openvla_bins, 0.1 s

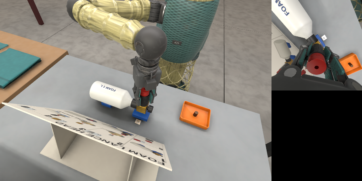R 31 25 557, -4 65 76, 96 -18 20, 38. Camera 563, 4 -65 -76

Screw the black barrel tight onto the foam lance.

128 128 128 128 152 154 66
